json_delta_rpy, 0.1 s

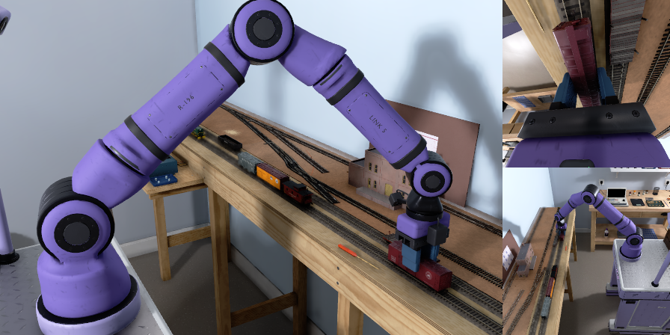R 850 -301 43, 0 1 -100, 100 0 0, 36. Camera 133 -961 590, 43 84 -34, 88 -47 -3

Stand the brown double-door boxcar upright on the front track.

{"arm": {"grip": 0.35}}
